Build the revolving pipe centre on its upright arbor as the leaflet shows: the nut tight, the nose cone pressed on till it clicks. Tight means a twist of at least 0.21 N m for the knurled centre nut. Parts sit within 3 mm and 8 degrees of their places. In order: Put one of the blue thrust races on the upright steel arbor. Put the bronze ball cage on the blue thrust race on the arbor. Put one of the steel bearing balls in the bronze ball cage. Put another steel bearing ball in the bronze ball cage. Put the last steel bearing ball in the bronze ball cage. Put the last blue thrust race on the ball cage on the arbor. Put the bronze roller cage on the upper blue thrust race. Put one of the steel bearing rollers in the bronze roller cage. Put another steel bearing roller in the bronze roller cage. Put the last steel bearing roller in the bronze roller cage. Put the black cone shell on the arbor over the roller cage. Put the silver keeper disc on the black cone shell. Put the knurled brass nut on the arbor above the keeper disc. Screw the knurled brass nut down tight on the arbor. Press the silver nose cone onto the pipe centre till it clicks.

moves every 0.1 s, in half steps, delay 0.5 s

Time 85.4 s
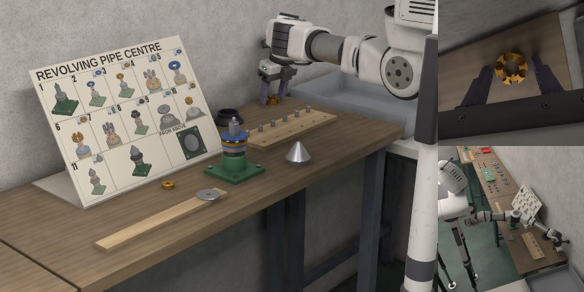C521 R532659751485597519577500563059e534591650

hold
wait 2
R500494500
R499470496500500500490
R495442486
R488424458
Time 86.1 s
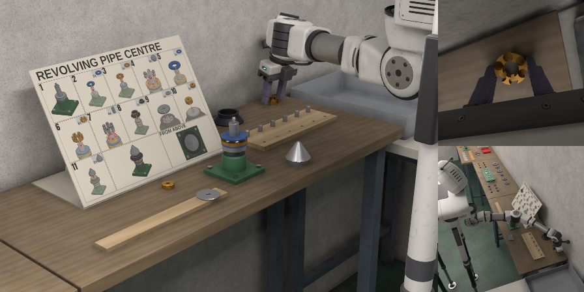C521 R532659751485597519578500563044e534591650

R483424429500498500500
R476434411500494500500e417460422
R475448405501486498500e426464421
R475460405499476498500e438468422
R477468407499466498500
R478472411498460499500
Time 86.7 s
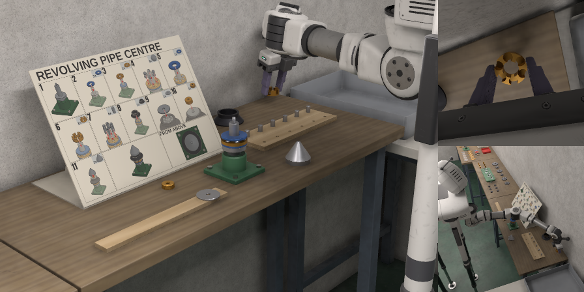C521 R531649748485597519578500563044e529585647

R478474411498458499500
R478476411498458499500
R476478409500458500500
R478482410501458498500
R479482408501458498500
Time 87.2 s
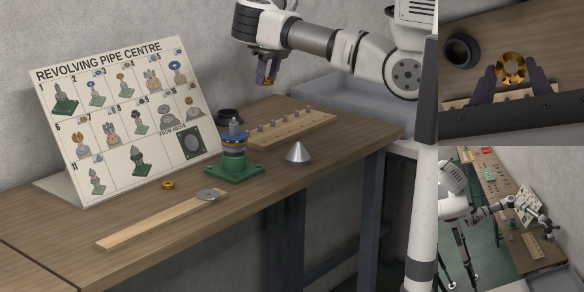C521 R525636724482597517567499575044e511575627

R478484410498458499500
R476484409498458499500
R476484409500458500500
R477486407500460500500
R479486408499460498500
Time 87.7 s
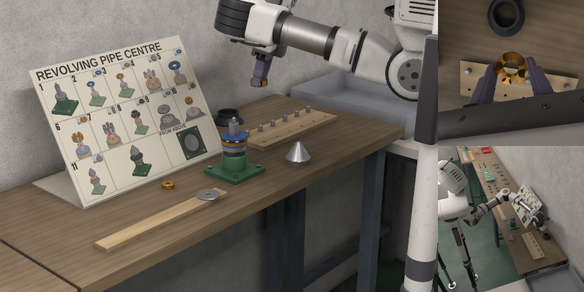C521 R519630701477597509535500594044e503568610

R479488408499458498500
R479490408500458500500
R478490410500460500500
R478490410500460500500
R479492408498458499500e506494421
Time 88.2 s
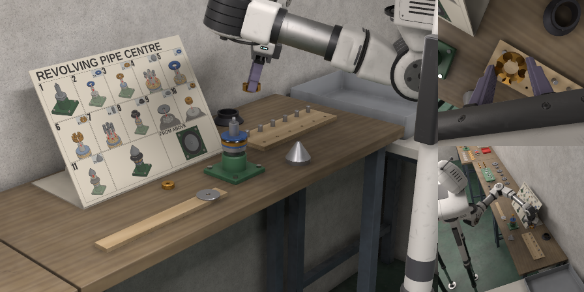C521 R512626675475597500496499600044e498561587

R479494408498458499500
R478494410500460500500
R480498412500462500500
R483500417498464499500
R489506441498472499500
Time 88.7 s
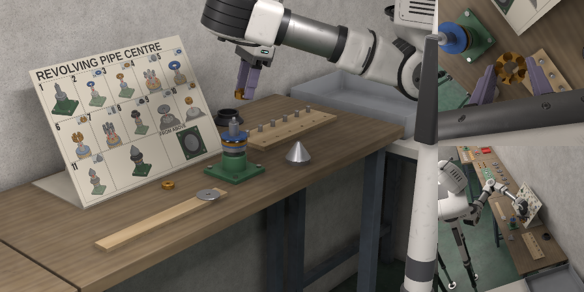C521 R507624654477597492464499593044e499558571

R492512467500482500500
R497510487
hold
hold
hold
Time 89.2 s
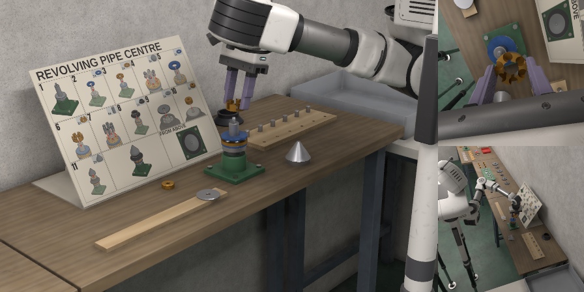C521 R502623631482597484434500575044e503557550

hold
R499512502
R499526502
R500528500
R502522501
R502530501
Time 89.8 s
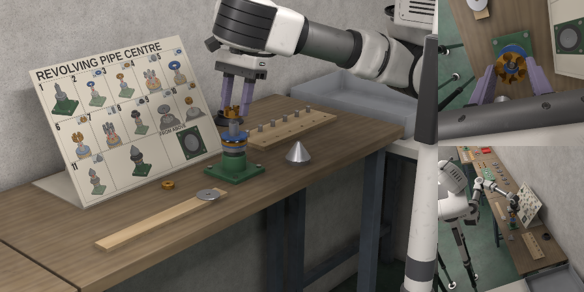C521 R501625627483597483428500569044e504557546

R502542501
R500536500
R500518500
hold
R500500500
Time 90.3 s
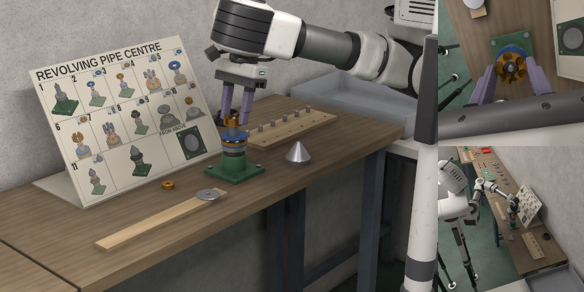C521 R501630627483597483428500570044e503560547

hold
hold
R500500500500500500515
R500500500500500500511
hold
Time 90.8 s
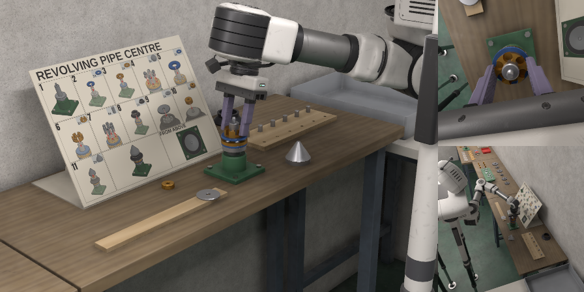C521 R501636627483597483428500569044e502563548

hold
R500494500
R500468500503500497500
R502442509505500495500
R507438537506500493500
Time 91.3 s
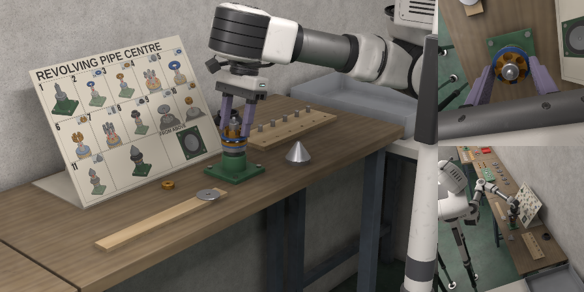C521 R501636627483597483428500569059e502563548

R514454572506500493500
R517482600506500493500
R520506613505500495500
R522522615505500495500
R522534613505500495500
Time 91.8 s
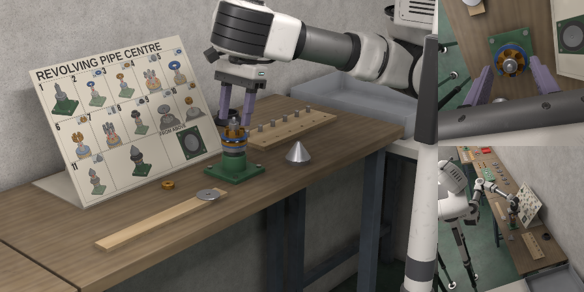C521 R502627629486598486428500569055e503560548

R520548606508500494500
R518562598508500494500
R514572572507500496500
R511574546507500496500
R505554520508500494500
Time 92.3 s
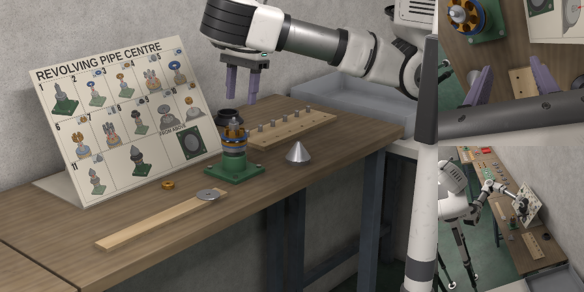C521 R507628657491599490428501569055e497562573

R502530507508500494500
R499510502507500496500
R501504502505500495500
hold
R501500498502500499500
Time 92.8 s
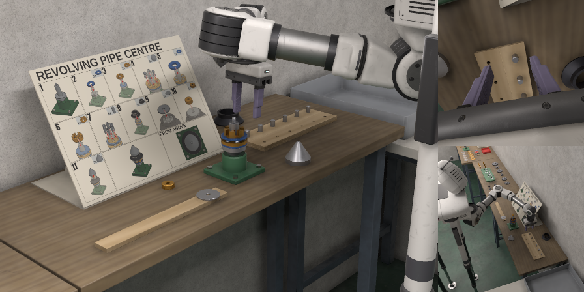C521 R510644674497600496428501569055e496574587

hold
hold
hold
R497508503500500500467
R495516505
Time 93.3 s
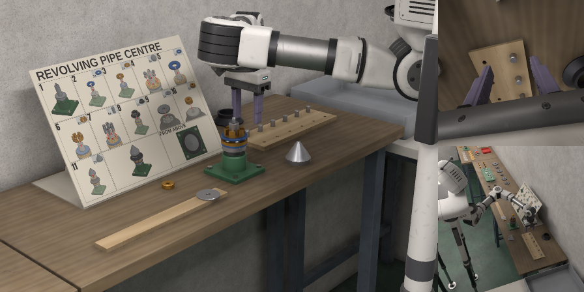C521 R510645674500600500428500569055e495576585

R495526503
R498532501
R500532500
R500528500
R500520500
R500512500
